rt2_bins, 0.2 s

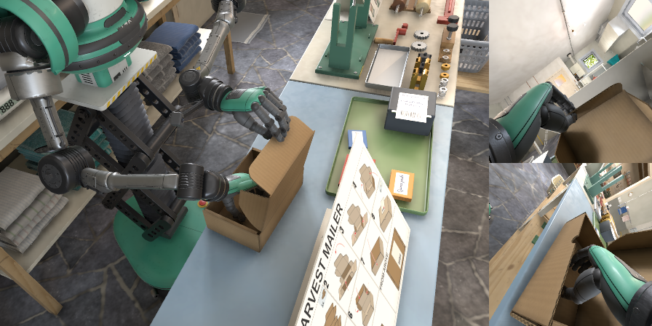R 503 -219 19, 33 -3 -94, 17 98 3, 42, tips 15 18 124, 21 76 125, 4 75 125, -13 76 122, -27 78 109. L 571 -178 242, 76 -12 -64, -63 10 -77, 0, tips 15 -39 123, 19 -52 126, 5 -53 124, -12 -52 122, -27 -51 109. Base. Camera 778 -721 784, -32 61 -73, 92 39 -9

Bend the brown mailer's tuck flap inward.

0 128 128 128 128 128 128 133 128 128 128 128 128 128 128 128 128 128 128 128 128 128 128 128 127 118 123 102 128 255 128 128 128 128 128 128 128 128 128 128 128 128 128 128 128 128 128 128
